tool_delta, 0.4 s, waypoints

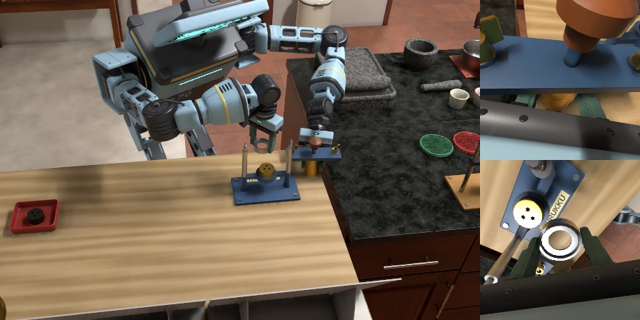R 88 1090 1271, -1 100 1, -80 -1 61, 58. L 259 1199 1293, -16 49 -85, -98 1 19, 47. Base. Camera 1240, 1 67 74, 100 -2 0

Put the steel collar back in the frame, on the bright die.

R532455518501501500490 L503501497501500500490 B500500500
